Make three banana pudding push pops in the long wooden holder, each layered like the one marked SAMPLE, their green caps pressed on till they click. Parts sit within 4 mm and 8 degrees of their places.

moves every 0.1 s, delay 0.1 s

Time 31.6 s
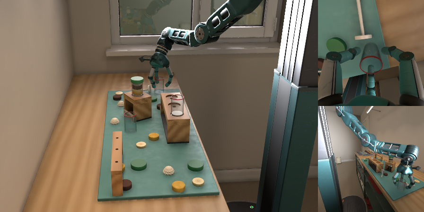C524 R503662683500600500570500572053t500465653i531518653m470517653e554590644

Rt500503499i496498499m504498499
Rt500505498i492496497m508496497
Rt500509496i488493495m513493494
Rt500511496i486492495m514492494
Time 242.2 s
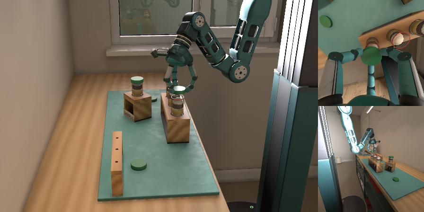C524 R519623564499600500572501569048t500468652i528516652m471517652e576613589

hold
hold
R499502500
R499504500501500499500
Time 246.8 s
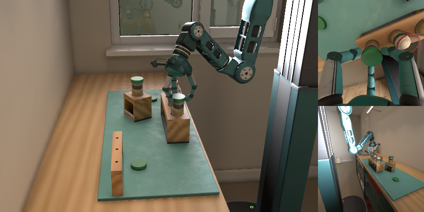C524 R519631563500600501573499568056t500464652i532518652m468518652e581614590

hold
hold
hold
hold
R501500502
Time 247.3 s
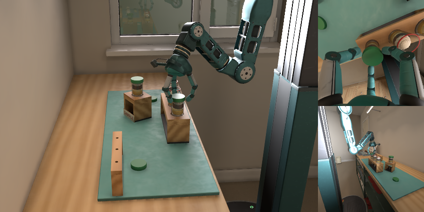C524 R519631563500600501573499568060t500462652i534519652m467519652e581614590

R502500503t500502500i498499500m502499500
Rt500507500i493496500m507496500
Rt500501500i498499500m501499500
Rt500504499i492496498m507496498
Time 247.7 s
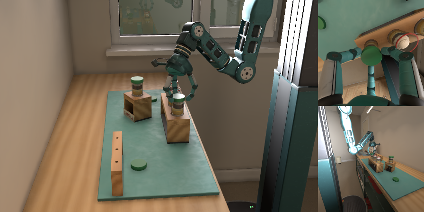C524 R519631564500600501573499568053t500465652i531518653m470517652e582614590

Rt500510497i486492495m512493496
Rt500515495i481489492m517490493
Ri483490493
Rt500513496
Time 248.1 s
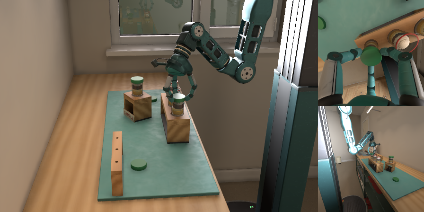C524 R519631564500600501573499568049t500467651i529517652m472516651e582614590

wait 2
R500499500
R500498500
R499497499
R498498498
R499500498
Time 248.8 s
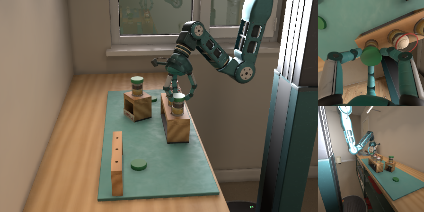C524 R519631564500600501573499568049t500467652i529517652m472516651e581614590

R500502499t500510497i488493496m512493496
Rt500503499i496497499m504497499
Rt500499500i501500500m499500500
Rt500499500
Rt500498500i501501500m499501500
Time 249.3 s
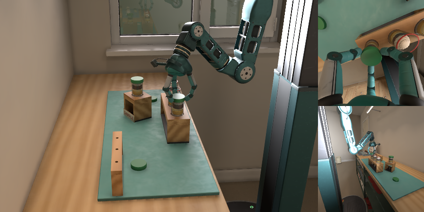C524 R519631563500600501573499568053t500465652i531518652m470517652e581614590

Rt500498500i502501500m498501500
Rt500497500i502501500m498501500
Rt500499500
hold
hold
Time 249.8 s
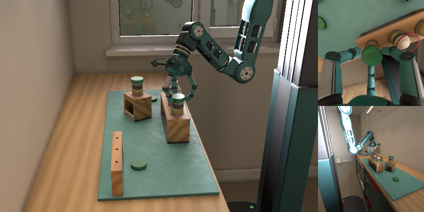C524 R519631563500600501573499568058t500462652i533519652m469518652e581614590

R500501501
R501501502t500501501i499499501m501499501
Rt500507501i494496501m503498501
Rt500504500i492495500
